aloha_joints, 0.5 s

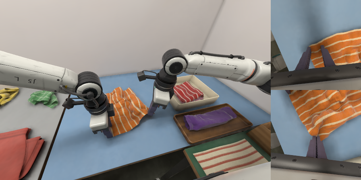R joints 88 52 -83 122 91 -86 5, 396 -163 51, 7 14 -99, 90 -43 0, 2. L joints 121 13 -126 110 -66 54 168, 376 36 14, 0 -3 -100, 100 -5 0, 35. Torso joints 221. Base. Head -15 42. Camera 150 -22 437, 72 -19 -67, -26 -97 0
[2.111, 0.218, -2.192, 1.928, -1.158, 0.945, 2.929, 0.28, 1.536, 0.904, -1.456, 2.122, 1.585, -1.503, 0.094, 0.02, 0.221, 0.000, 0.000, 0.000, -0.263, 0.732]

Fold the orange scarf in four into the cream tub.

[2.109, 0.214, -2.196, 1.930, -1.162, 0.940, 2.934, 0.22, 1.537, 0.903, -1.456, 2.121, 1.586, -1.504, 0.094, 0.00, 0.221, 0.000, 0.000, 0.000, -0.264, 0.732]
